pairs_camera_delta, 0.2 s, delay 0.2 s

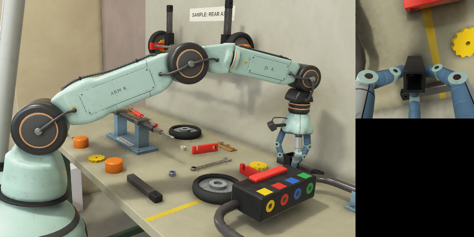R 348 126 987, -2 97 25, 16 -24 96, 24, tips 0 -23 145, 18 12 145, -14 7 144. Base. Camera 422, 2 -97 -25

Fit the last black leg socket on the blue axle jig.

position x=+0 y=-17 z=-5 rotation rx=+0.0 ry=+0.2 rz=+0.1 grip=-15 thumb thumb_x=+0 thumb_y=+24 thumb_z=-13 index index_x=-27 index_y=-24 index_z=-22 middle middle_x=+21 middle_y=-10 middle_z=-13 | base forward=+0 left=+0 turn_left=+0.0
